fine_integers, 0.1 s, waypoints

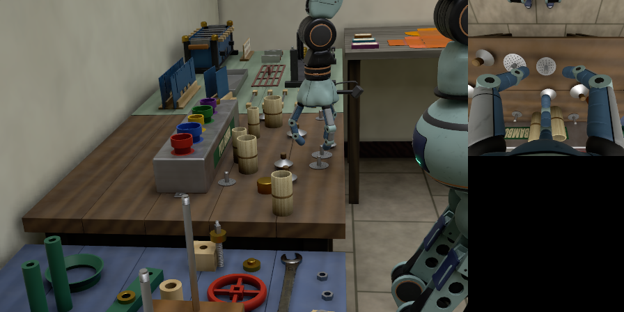R 306 61 868, 0 0 -100, 50 87 0, 61, tips 0 -39 146, 33 19 146, -34 19 146. Base. Camera 252 1434 1352, 17 -92 -35, -98 -16 -6
30593,6135,86765,-8054,-30361,-54,6129,0,-3885,14612,3309,1934,14614,-3367,1921,14635,0,0,0

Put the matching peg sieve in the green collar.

30593,6136,86265,-8065,-30360,45,4867,0,-2784,14612,2409,1334,14614,-2367,1321,14635,-44,20,-1
